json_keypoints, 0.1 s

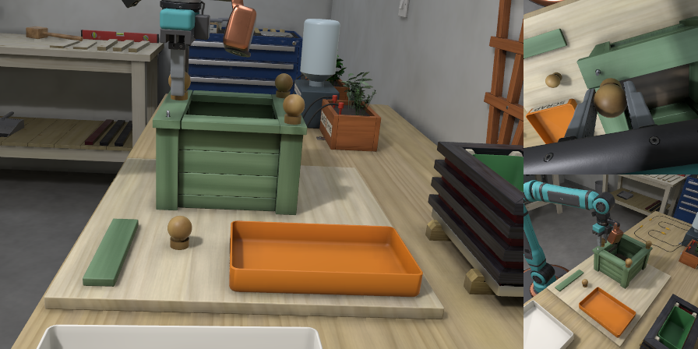R 512 117 227, 0 1 -100, 10 99 1, 33. Camera 542 -795 396, 12 94 -33, 99 -10 6
{"arm": {"points": [512.3, 116.0, 347.2, 509.3, 90.6, 227.0, 514.7, 143.7, 227.5]}}

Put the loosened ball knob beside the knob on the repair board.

{"arm": {"points": [515.2, 38.2, 344.0, 511.0, 28.7, 224.1, 518.8, 47.2, 224.0]}}
